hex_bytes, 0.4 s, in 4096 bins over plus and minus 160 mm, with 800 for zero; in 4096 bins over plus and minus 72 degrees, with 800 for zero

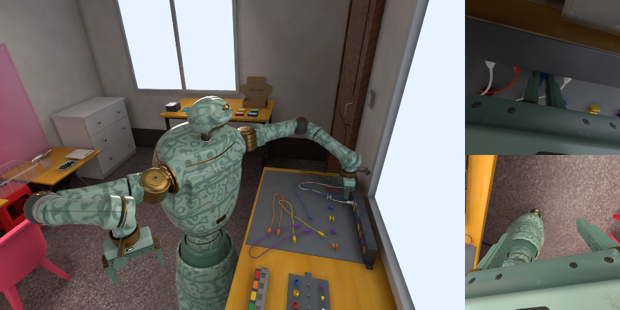R -288 601 460, 0 100 1, -91 1 -42, 110. L 525 815 1011, 6 100 -2, -25 0 -97, 12. Base. Camera 860, -2 48 88, 100 5 0

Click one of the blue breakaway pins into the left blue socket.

7FC80480080080080000089A8038098048347FFFFF7FB7FD801
